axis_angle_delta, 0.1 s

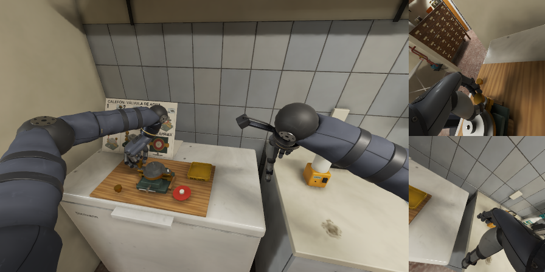R 560 5 222, 0 0 -100, 100 0 0, 96, tips 15 -12 123, 21 106 124, 4 106 125, -13 107 122, -28 104 102. L 495 491 114, 0 0 -100, 83 -55 0, 19, tips 15 -29 124, 24 -63 125, 7 -63 125, -10 -42 56, -22 -41 51. Base. Camera 132 37 554, 78 35 -52, 40 -92 0

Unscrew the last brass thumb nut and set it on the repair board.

right position: 0.0 0.0 0.0
left position: 0.0 0.0 0.1; rotation: -0.70 0.54 -0.47 0.1; gripper: 0.4; thumb: 0.3 -1.5 -0.4; index: -0.2 0.7 -0.2; middle: -0.1 0.8 -0.3; ring: 0.0 -0.1 0.0; little: 0.1 0.0 0.1
base: 0.0 0.0 0.0
